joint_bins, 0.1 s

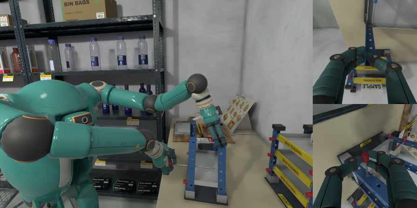R joints 94 33 -91 87 101 -27 -28, 493 131 141, 13 68 -72, -11 73 68, 6, tips 0 -12 145, 12 12 146, -12 10 145. L joints 83 25 -27 57 36 -100 -50, 679 157 258, 37 7 -92, -21 98 -1, 0, tips 0 7 144, 12 -5 146, -12 -5 146. Torso joints 479. Base. Camera 729 -476 539, -43 88 -21, 90 43 -3

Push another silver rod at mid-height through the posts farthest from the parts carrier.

127 127 129 126 129 127 126 0 128 128 128 128 128 128 128 128 128 128 128 128 128 128 128 128 0 128 128 128 128 128 128 128 128 128 128 128 128 128
